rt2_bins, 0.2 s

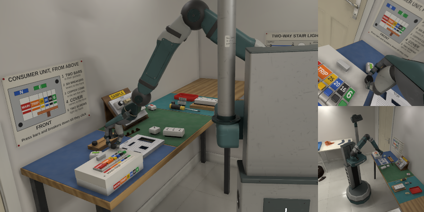R 90 605 81, -19 8 -98, 35 94 1, 6, tips 8 33 123, 17 63 125, 6 45 63. Base. Camera -953 240 586, 94 15 -31, 14 -99 -6

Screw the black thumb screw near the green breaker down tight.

0 128 128 128 131 138 115 255 128 128 128 128 128 128 128 128 128 128 128 128
